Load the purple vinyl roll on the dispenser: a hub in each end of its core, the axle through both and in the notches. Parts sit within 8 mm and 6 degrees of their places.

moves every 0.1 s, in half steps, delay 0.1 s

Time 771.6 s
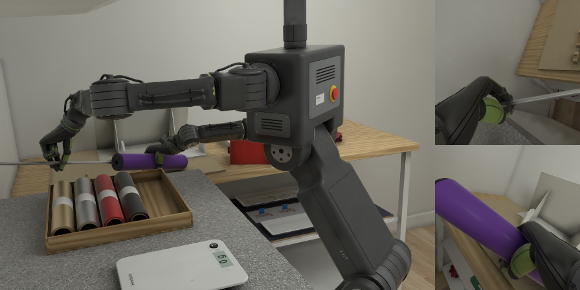C516 R428640641458591499431469565019t515525623i521565624m504553624r488556620l472574609e539603652 L374609571492599488594503465000t516457623i524450625m506452624r490457556l478458551e437548501

L514500510
L512500510
L510498507
hold
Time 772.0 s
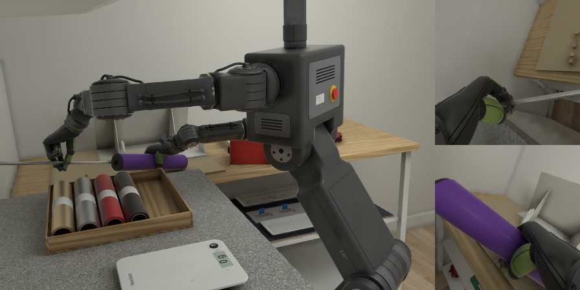C516 R428640641458591499431469565019t515525623i521565624m504552624r488556620l472573609e539603652 L376610573492599488594503465000t516457623i524450625m506452624r490457556l478458551e437548502

L506498502
hold
L504496499
L506496502
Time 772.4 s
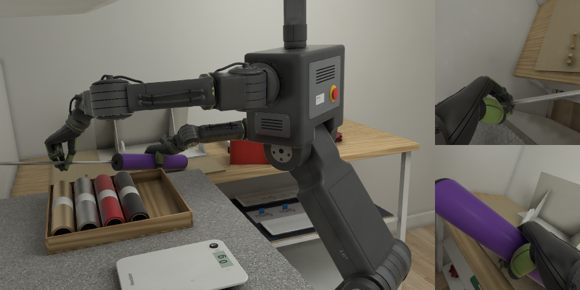C516 R428640641458591499431469565019t515525623i521565624m504552624r488556620l472573609e539603652 L376610574492599488594503465000t516457623i524450625m506452624r490457556l478458551e437548503

L515500513
L527508529e496500522
L542514546e492502533
L555518561e491506543
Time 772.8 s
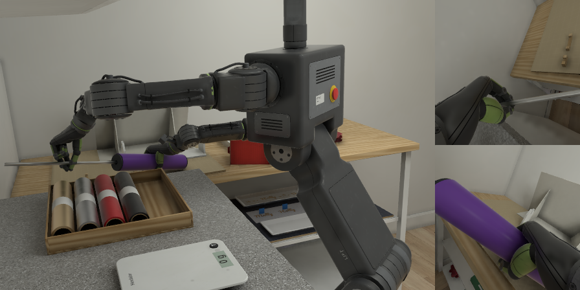C516 R428640641458591499431469565019t515525623i521565624m504552624r488556620l472573609e539603652 L379611576492599488594503465000t516457623i524450625m506452624r490457556l478458551e436548504

L564522570e490508553
L568524573
L568522573
L563522569501500498500
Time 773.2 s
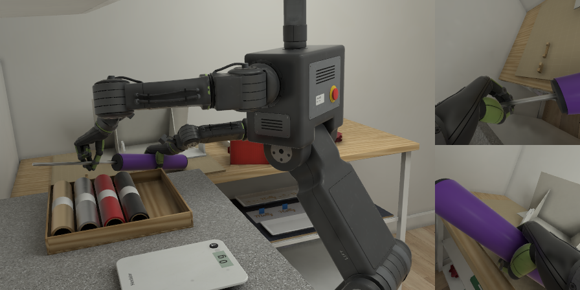C516 R428640641458591499431469565019t515525623i521565624m504552624r488556620l472573609e539604652 L393617593492599488594503465000t516457623i524450625m506452624r490457556l478458551e435550515

L547518550508500494500
L529514528514500490500t501491496i498506498m500504498
L514506510511500491500t500497499i499502499m500501499
Lt500501500i500499500m500499500
